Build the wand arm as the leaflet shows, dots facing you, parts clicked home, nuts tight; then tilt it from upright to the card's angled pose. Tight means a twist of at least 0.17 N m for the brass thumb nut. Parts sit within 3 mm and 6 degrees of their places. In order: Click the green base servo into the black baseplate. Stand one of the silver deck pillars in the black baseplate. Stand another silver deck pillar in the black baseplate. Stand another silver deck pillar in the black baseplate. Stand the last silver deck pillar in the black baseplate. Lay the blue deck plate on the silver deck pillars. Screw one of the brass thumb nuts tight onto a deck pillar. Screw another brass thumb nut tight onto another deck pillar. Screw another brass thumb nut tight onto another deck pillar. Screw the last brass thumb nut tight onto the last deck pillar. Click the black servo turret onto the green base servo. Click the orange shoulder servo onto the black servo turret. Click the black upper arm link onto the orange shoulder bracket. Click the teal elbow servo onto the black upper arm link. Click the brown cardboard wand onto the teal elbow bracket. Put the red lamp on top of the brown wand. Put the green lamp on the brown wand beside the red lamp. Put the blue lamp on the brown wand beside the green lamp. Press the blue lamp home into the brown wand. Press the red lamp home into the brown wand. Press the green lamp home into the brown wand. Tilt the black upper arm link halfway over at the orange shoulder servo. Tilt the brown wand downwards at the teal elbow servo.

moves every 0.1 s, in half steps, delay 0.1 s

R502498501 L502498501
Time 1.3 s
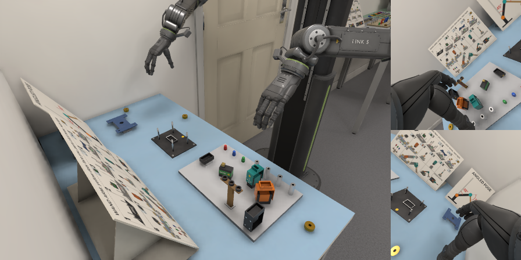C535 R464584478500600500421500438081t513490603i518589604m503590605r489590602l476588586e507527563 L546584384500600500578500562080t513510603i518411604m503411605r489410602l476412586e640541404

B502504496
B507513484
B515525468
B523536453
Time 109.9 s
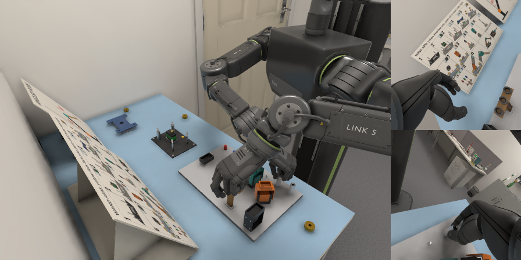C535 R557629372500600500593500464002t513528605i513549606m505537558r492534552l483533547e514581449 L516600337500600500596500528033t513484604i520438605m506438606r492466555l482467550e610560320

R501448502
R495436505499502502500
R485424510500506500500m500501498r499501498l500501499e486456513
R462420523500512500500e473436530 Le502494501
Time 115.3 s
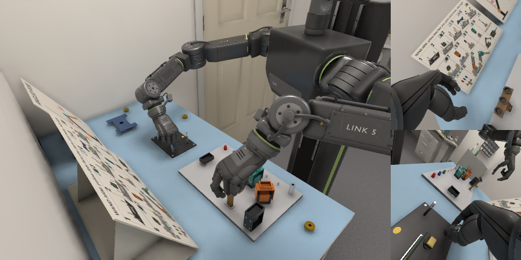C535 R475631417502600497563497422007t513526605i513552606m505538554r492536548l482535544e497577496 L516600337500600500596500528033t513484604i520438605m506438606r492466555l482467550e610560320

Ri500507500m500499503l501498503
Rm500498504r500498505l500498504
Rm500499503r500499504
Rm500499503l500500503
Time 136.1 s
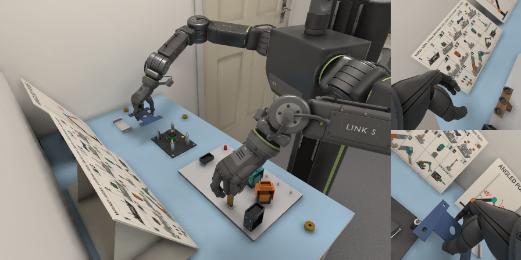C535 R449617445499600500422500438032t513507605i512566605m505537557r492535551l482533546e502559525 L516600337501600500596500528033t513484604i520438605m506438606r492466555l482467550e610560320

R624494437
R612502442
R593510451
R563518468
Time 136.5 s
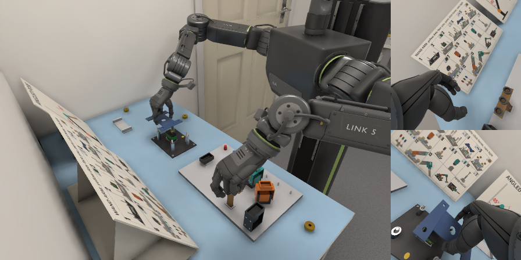C535 R468617435500600500422500438032t513507605i512566605m505537557r492535551l482533546e502557523 L516600337500600500596500528033t513484604i520438605m506438606r492466555l482467550e610560320

R536522483
R516522494
R506520500
R502514501
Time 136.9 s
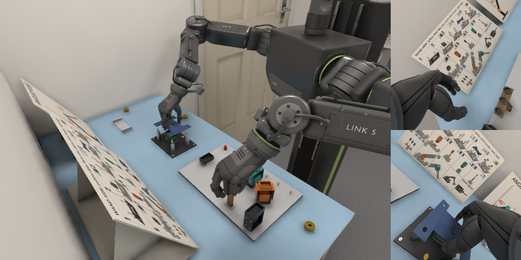C535 R474620431500600500422500438032t513507605i512566605m505537557r492535551l482533546e500558520 L516600337500600500596500528033t513484604i520438605m506438606r492466555l482467550e610560320

hold
hold
R501500502
hold
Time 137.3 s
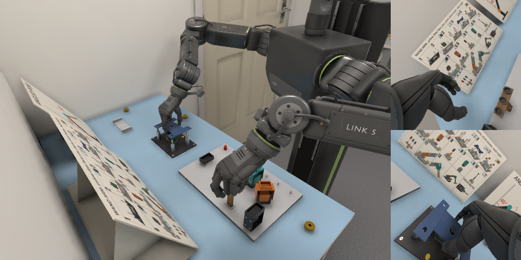C535 R474622431500600500422500438032t513507605i512566605m505537557r492535551l482533546e500559519 L516600337500600500596500528033t513484604i520438605m506438606r492466555l482467550e610560320

hold
hold
R501498498504498507500e497490487
R499500496509498513500t499505500
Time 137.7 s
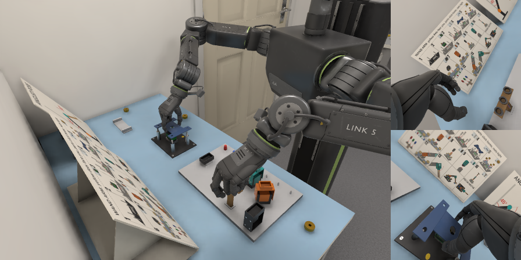C535 R474622431500600500422500438032t513507605i512566605m505537557r492535551l482533546e500559519 L516600337500600500596500528033t513484604i520438605m506438606r492466555l482467550e610560320

R501506496509498513500
R501514498
R501522502
R501526502
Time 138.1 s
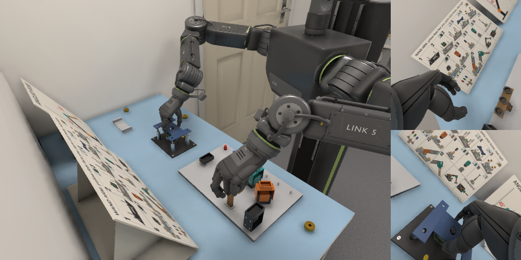C535 R474623431494600505423498437032t512507605i512566605m505537557r492535551l482533546e499558517 L516600337500600500596500528033t513484604i520438605m506438606r492466555l482467550e610560320

R501526502
R501524502
R501516502
hold
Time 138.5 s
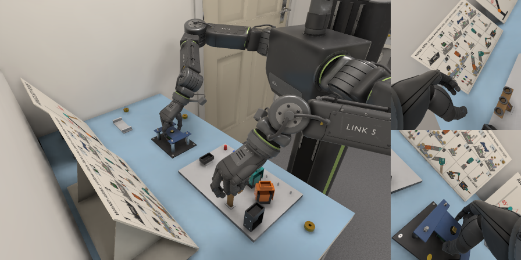C535 R473628431494600505422498437032t512507605i512566605m505537557r492535551l482533546e499561516 L516600337500600500596500528033t513484604i520438605m506438606r492466555l482467550e610560320

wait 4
R501500502
hold
hold
Rt500502500i500497500 L512492487500502500500t500502501i500497500m500497500
Rt500499500i500499500 L525490470500504500500
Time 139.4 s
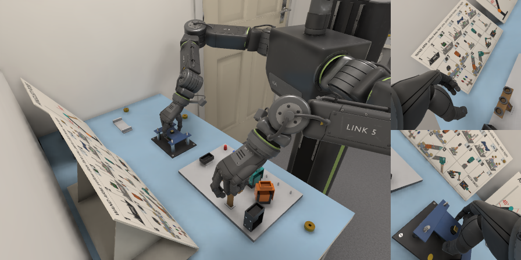C535 R473628431494600505422498437032t512507605i512566605m505537557r492535551l482533546e499562516 L516600337500600500596500528033t513484604i520438605m506438606r492466555l482467550e610560320

Ri500501500 L547506443500508500500t500502500
Rt500498500i500502500 L563528422500510500500
R502494501t500498500i500503500 L571554410500510500500
R502486501t500497500i500503500 L573570408500510500500
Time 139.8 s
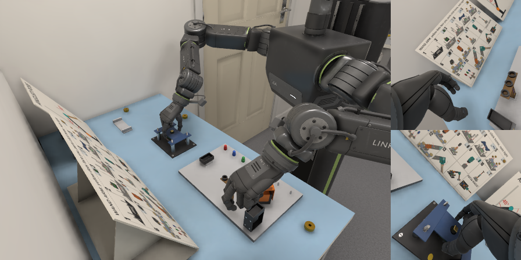C535 R473628431494600505422498437035t512506605i512568605m505537557r492535551l482533546e499562516 L523602328500600500597500524038t513486604i520436605m506435606r492466555l482467550e618566321

R502470501t500495500i500508500m500500502r500500502l500500501 L568586413500510500500
R502454501t500497500m500500503 L561594424500510500500
R502442509500504500500t501499500m500500504l500500502 L545590444500510500500
R500438523498508499500r500500502e511464520 L531576465498508501500
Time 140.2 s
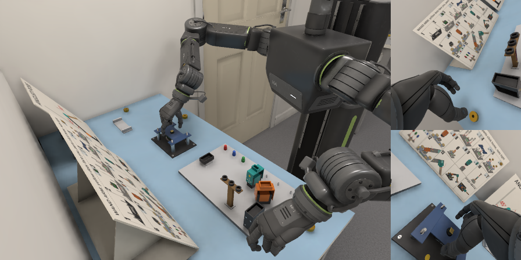C535 R474624431494600505423498437042t512502605i512576606m505537560r492535553l482533547e499560517 L533616314500600501598500518038t513486604i520436605m506435606r492466555l482467550e630576324

R496434553498512499500m500500502 L517556484
R494430581499516498500l500500501 L507536496
R491432606499518498500r500500501l500500501 L504518501e501488498
R492438618497520497500 Le499488498
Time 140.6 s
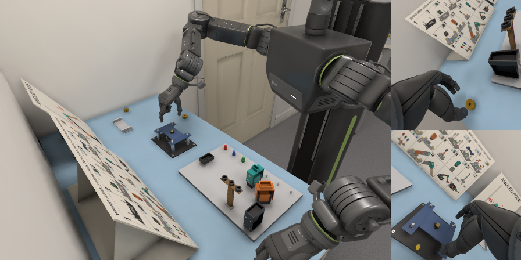C535 R473613439495600504418498442042t513502605i512576606m505537562r492535554l482533549e502554523 L536625310500600500599500515038t513486604i520436605m506435606r492466555l482467550e633578326

R490446626497520497500
R491452628499520498500r500499501l501500501
R490458632499518496500e571504597 L499498502
R489464634499518496500
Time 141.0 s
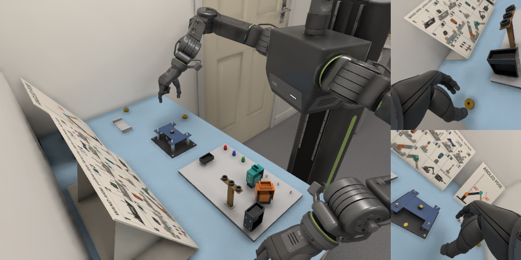C535 R471604459496600503412498452042t513502605i512576606m505537562r492534555l482533550e511553540 L536626310500600500599500515038t513486604i520436605m506435606r492466555l482467550e633576326

R489468634499518498500
R489472634499520498500
R489478636499520498500
R489482634499520498500
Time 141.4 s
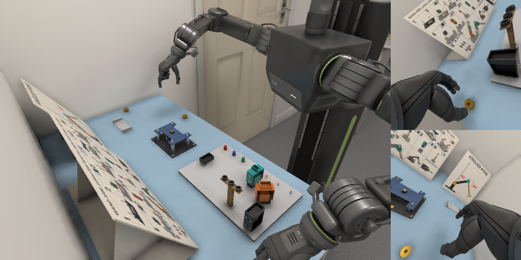C535 R469599480498600501408499461042t513502605i512576606m505537562r492534556l482533550e524556555 L536626310500600500599500515038t513486604i520436605m506435606r492466555l482467550e633576326

R490494616499518498500
R494504590499516498500
R495512555
R499516527
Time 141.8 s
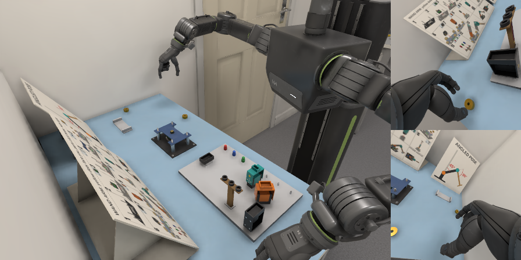C535 R468598498500600500405500470042t513502605i512576606m505537562r492534556l482533550e535562564 L536626310500600500599500515038t513486604i520436605m506435606r492466555l482467550e632576326

hold
R501508502
hold
hold
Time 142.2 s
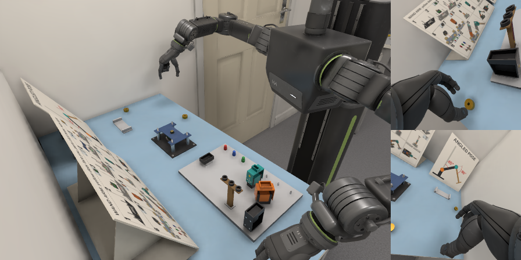C535 R468600500500600500404500471042t513502605i512576606m505537562r492534556l482533550e537563565 L536626310500600500599500515038t513486604i520436605m506435606r492466555l482467550e632576326

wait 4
R502498501 L502500499
hold
hold
R502498501
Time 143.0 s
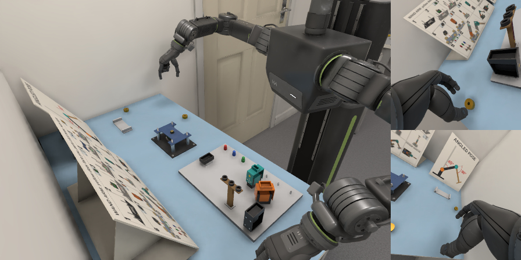C535 R468600500500600500404500471042t513502605i512576606m505537562r492534556l482533550e537563565 L536626310500600500599500515038t513486604i520436605m506435606r492466555l482467550e632576326

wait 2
L499506502
L499518502501500498500
L499538502
L502552501
L502554501
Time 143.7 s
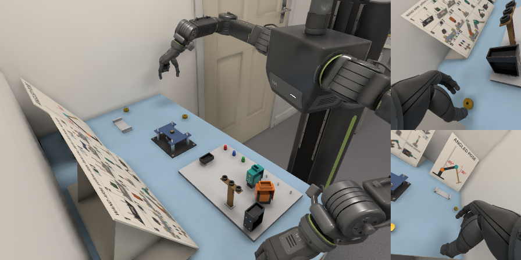C535 R468600499500600500404500471042t513502605i512576606m505537562r492534556l482533550e537563565 L536629310500600500599500515038t513486604i520436605m506435606r492466555l482467550e632575325

L502544501
L502528501
hold
hold
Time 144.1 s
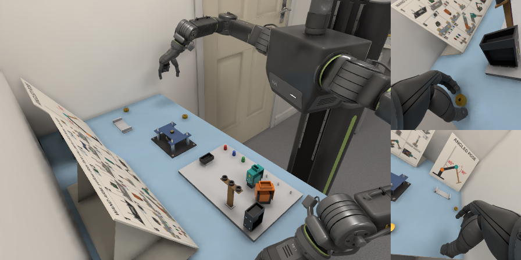C535 R468600499500600500404500471042t513502605i512576606m505537562r492534556l482533550e537563565 L536636310501600500599499515038t513486604i520436605m506435606r492466555l482467550e630574325

hold
hold
Lt500495500i500505500m500506500
hold
Lt500495500i500506500m500506500
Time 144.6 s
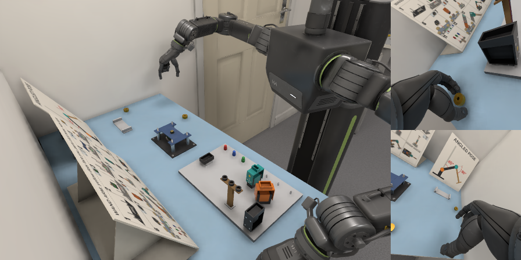C535 R468600499500600500404500471042t513502605i512576606m505537562r492534556l482533550e537563565 L536637310501600500599499515033t513484604i520438606m506438606r492466555l482467550e630574325

Lt500496500i500506500m500506500
Lt500496500i500506500m500506500
Li500506500m500506500
Lt500496500i500506500m500506500
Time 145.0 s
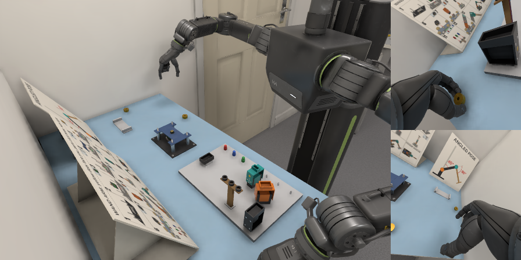C535 R468600499500600500404500471042t513502605i512576606m505537562r492534556l482533550e537563565 L536637310501600500599499515021t513479604i520445606m506445606r492466555l482467550e630574325

Lt500501500m500501499
Lt500494499i500503499m499503498
Lt501488497i499504498m499505497r500500498l500500498
Lt502483495i499506497m499507497l501500498
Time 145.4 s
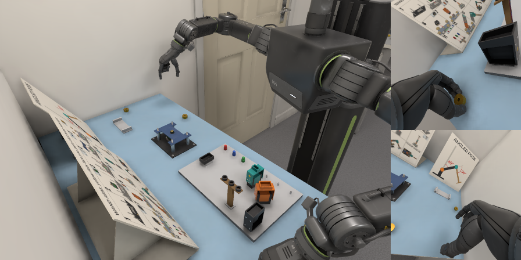C535 R468600499500600500404500471042t513502605i512576606m505537562r492534556l482533550e537563565 L536637310501600500599499515019t513480605i520448606m505448605r492466555l482467550e630574325

Lr500500497
L501494502t501485496i499508498m500507498l501499498
L501486502r500500498
L502474501i498509497m500508497r500500498l500500498
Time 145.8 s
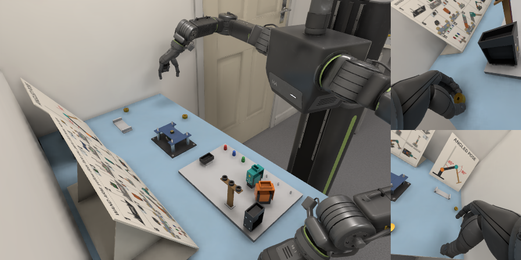C535 R468600499500600500404500471042t513502605i512576606m505537562r492534556l482533550e537563565 L536637310501600500599499515017t514477604i520447605m505448605r492466552l483466547e630574325

L502458501
L501440504r500500498l500500498
L496420513
L487408532t500485496i499507498m500506498r500500498l500499498
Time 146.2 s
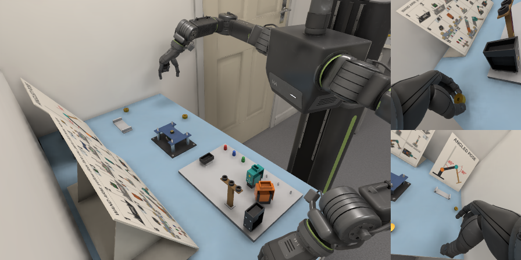C535 R468600499500600500404500471042t513502605i512576606m505537562r492534556l482533550e537563565 L536630310500600500599500515016t513477604i520448605m505449605r492466550l482466545e631575325

L474402557500498500500
L463406581500496500500
L455418602500494500500i499508498m500507497r500499499l500499499
L450432613502494501500
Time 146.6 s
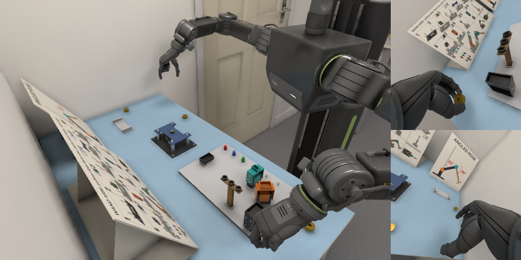C535 R468600499500600500404500471042t513502605i512576606m505537562r492534556l482533550e537563565 L532615319500600500599500517016t513477604i520448605m505448606r492466549l482466544e630573324

L446446620502494501500
L445456624502494501500
L444466626500494500500r500499499
L444472627500494500500
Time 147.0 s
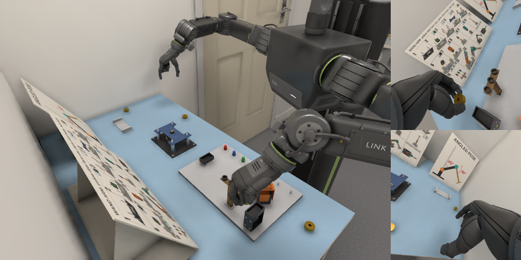C535 R468600499500600500404500471042t513502605i512576606m505537562r492534556l482533550e537563565 L523606339501600500598499520016t512477604i521448606m505448606r492465548l482465543e619568321

L443476629500494500500e378438497
L443480629501494502500
L443484629501494502500
L443490629502492501500
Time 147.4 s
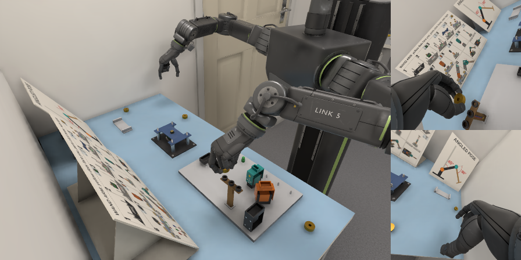C535 R468600500500600500404500471042t513502605i512576606m505537562r492534556l482533550e537563565 L513602359500600500597500524016t512477604i521448606m505448606r492465547l482465543e600559320

L442494631502492501500e353438550
L442496631e358420570
L441498629499494502500e363414588
L443500629499494502500e371416605
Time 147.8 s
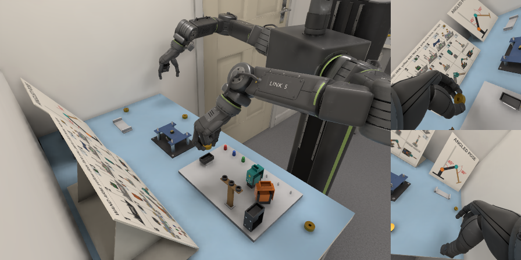C535 R467600500500600500404500471042t513502605i512576606m505537562r492534556l482533550e537563565 L503602381501600500596499528016t512477604i521448606m505448606r492465547l482465543e577548327

L444502627499492502500e379434612
L443506629e389446623
L444510627502494501500e400458628
L444514627502494501500e408478630
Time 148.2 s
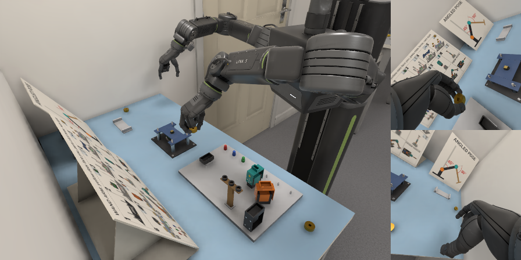C535 R467600500500600500404500471042t513502605i512576606m505537562r492534556l482533550e537563565 L493602401501600500595500532016t512477604i521448606m505448606r492465547l482465543e556536345

L444516627502492501500e414498628
L444520627501494502500i498508497r499499500e421518625
L442524627501494502500e428530625
L445532624501494502500e434544623
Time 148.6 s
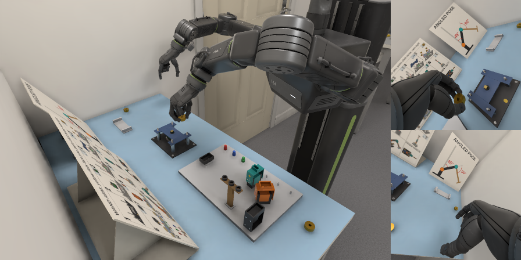C535 R467600500500600500404500471042t513502605i512576606m505537562r492534556l482533550e537563565 L484605422501600500594499535016t512477604i520448605m505448606r491464547l482465543e542534366

L445538622501494502500e440570612
L454546605501494502500e447592593
L465550580501494502500e458598567
L478548548e472584540
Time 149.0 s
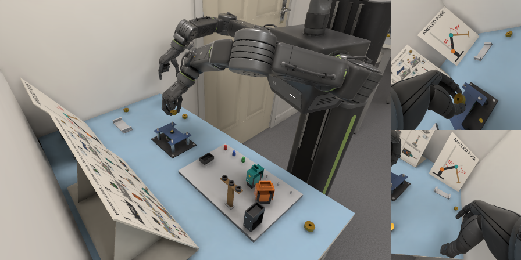C535 R467600500500600500404500471042t513502605i512576606m505537562r492534556l482533550e537563565 L475612442501600499592500539016t512477604i520448605m505448606r491464547l482465543e531543385

L490542522e482566520
L496532505e491546502
L501524498e495536495
L501514496e495530496
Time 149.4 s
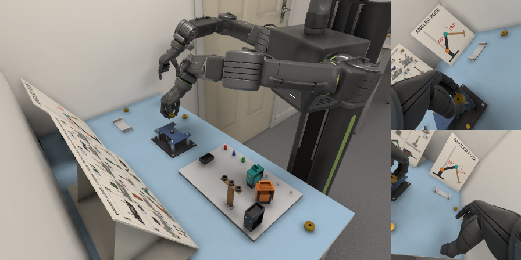C535 R468600500500600500404500471042t513502605i512576606m505537562r492534556l482533550e537563565 L473619446500600500592500540016t512477604i520448605m505448606r491464547l482465543e528554390

Le496520499
L501502498
hold
hold
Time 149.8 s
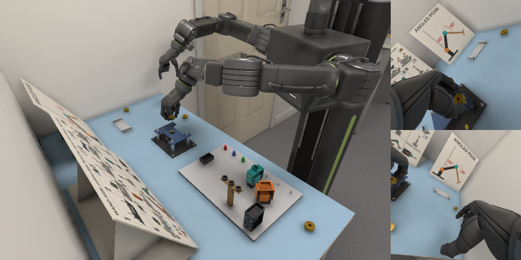C535 R467600500500600500404500471042t513502605i512576606m505537562r492534556l482533550e537563565 L472620446500600500592500540016t512477604i520448605m505448606r491464547l482465543e527558389

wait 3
L503498497
hold
Lt502485496m501507497
hold
hold
L502500499497498497500
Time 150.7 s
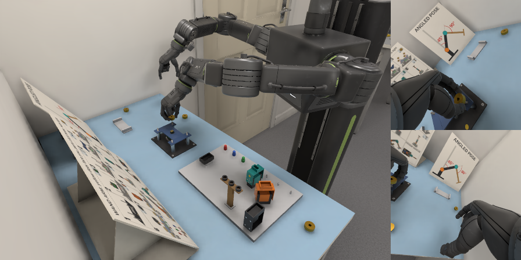C535 R467600500500600500404500471042t513502605i512576606m505537562r492534556l482533550e537563565 L472620446500600500592500540016t513477604i520448605m506448606r491464547l482465543e527558388

L502502499493498496500
L502506499
L502508499
L502512499
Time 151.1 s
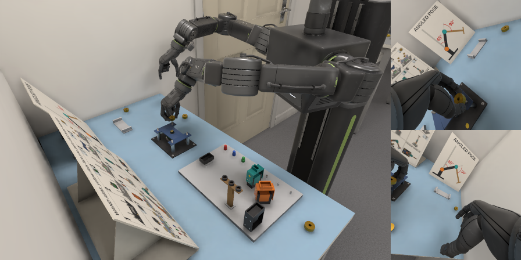C535 R467600500500600500404500471042t513502605i512576606m505537562r492534556l482533550e537563565 L473621446502600497591500541016t513477604i520448605m506448606r491464547l482465543e527558390

L502514499
L502516499
L502516499500508500500
L502512499501546498500e504522457
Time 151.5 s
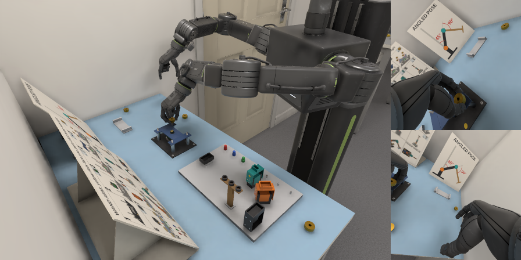C535 R467600500500600500404500471042t513502605i512576606m505537562r492534556l482533550e537563565 L472623446502600497591500541016t513477604i520448605m506448605r491464547l482465543e527559390

L502506499501590496500e509528422
L502500499503626497500
L504498499503642497500
L504498499505646497500
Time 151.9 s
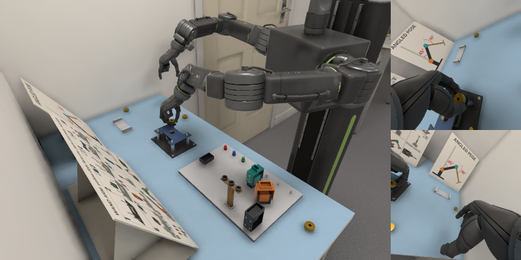C535 R467600500500600500404500471042t513502605i512576606m505537562r492534556l482533550e537563565 L472625446503600496600497494016t513477604i520448605m506448605r491464547l482465543e528563381

L504498499505640497500
L502498499506604500500t501486496i498510497
hold
L502498499504524501500
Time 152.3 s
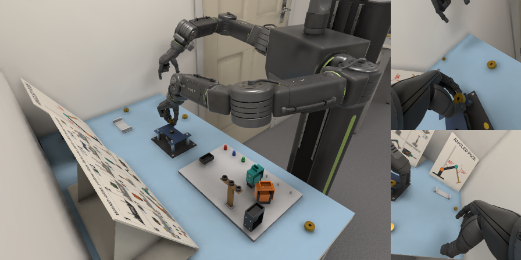C535 R467600500500600500404500471042t513502605i512576606m505537562r492534556l482533550e537563565 L472625446502600496572496430016t513477604i520448605m506448605r491464547l482465543e531567371

hold
hold
hold
hold
L487498494504488501500t500492498i499505499m500504499
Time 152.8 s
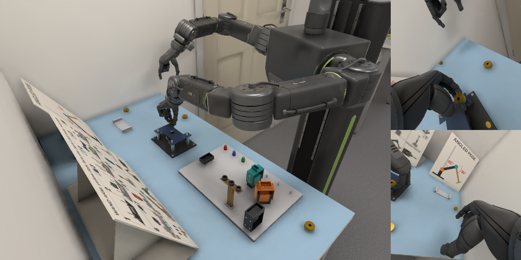C535 R467600500500600500404500471042t513502605i512576606m505537562r492534556l482533550e537563565 L472624446501600497568497426016t514477605i520448605m506448605r491464547l482465543e531568370

L471498494506476502500t500499500i500501500m500501500
L458498501506462502500t500501500i500499500m500499500
L457498513503454503500i500498500m500496501e486490542
L471500529501450502500t499497499i500496500m500496500e484486551
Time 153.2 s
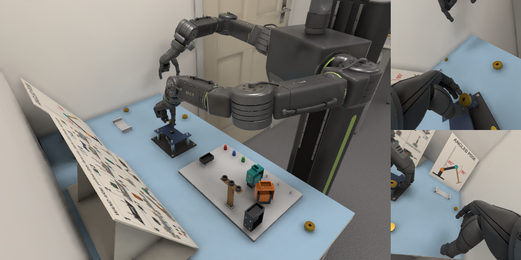C535 R468600499500600500404500471042t513502605i512576606m505537562r492534556l482533550e537563565 L468624445501600500577499436023t514484605i520448605m506449605r491464547l482465543e531568371

L491498539501450502500t501496499m500496500e486482550
L516496532501450502500t505496499i500498500
L537496517501448502500t509497500
L545494496500448500500t515499501i500499500
